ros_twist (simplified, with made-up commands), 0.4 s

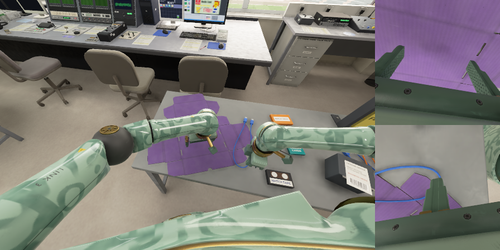R 290 -322 64, -2 -1 -100, -87 50 1, 0. L 433 -135 57, 18 1 -98, 2 100 1, 110. Base. Head -11 53. Camera 126 -15 625, 59 -12 -80, -20 -98 0

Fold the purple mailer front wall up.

right_twist: {linear: {x: 0.000, y: -0.005, z: -0.092}, angular: {x: 0.00, y: 0.00, z: 0.00}}
right_gripper: {position: 0.000}
left_twist: {linear: {x: -0.002, y: -0.003, z: -0.079}, angular: {x: 0.00, y: 0.00, z: 0.00}}
left_gripper: {position: 0.110}
cmd_vel: {linear: {x: 0.000, y: 0.000}, angular: {z: 0.000}}
head: {pan: 0.00, tilt: 0.00}
